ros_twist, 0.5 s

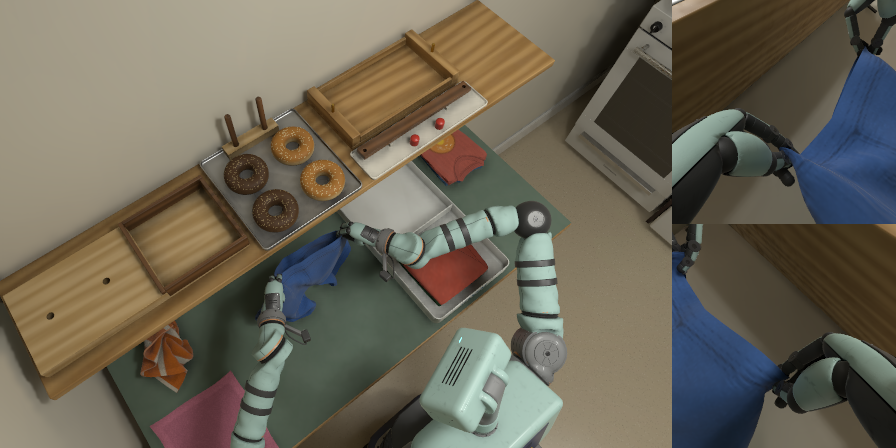R 632 -58 263, 58 23 -78, 71 31 63, 0, tips 12 43 101, 19 48 106, 4 32 99. L 632 154 262, 54 -32 -78, -65 43 -63, 0, tips 10 -48 101, 19 -49 106, 4 -30 100. Base. Camera 187 306 1473, 36 -27 -89, -62 -79 -1

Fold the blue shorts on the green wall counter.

right_twist: {linear: {x: -0.127, y: -0.001, z: -0.117}, angular: {x: -0.18, y: 0.40, z: 0.13}}
right_gripper: {position: 0.000}
right_thumb: {thumb_x: 0.000, thumb_y: 0.000, thumb_z: 0.000}
right_index: {index_x: 0.000, index_y: 0.000, index_z: 0.000}
right_middle: {middle_x: 0.000, middle_y: 0.000, middle_z: 0.000}
left_twist: {linear: {x: -0.127, y: 0.001, z: -0.115}, angular: {x: 0.25, y: 0.37, z: -0.18}}
left_gripper: {position: 0.000}
left_thumb: {thumb_x: 0.000, thumb_y: 0.000, thumb_z: 0.000}
left_index: {index_x: 0.000, index_y: 0.000, index_z: 0.000}
left_middle: {middle_x: 0.000, middle_y: 0.000, middle_z: 0.000}
cmd_vel: {linear: {x: 0.000, y: 0.000}, angular: {z: 0.000}}
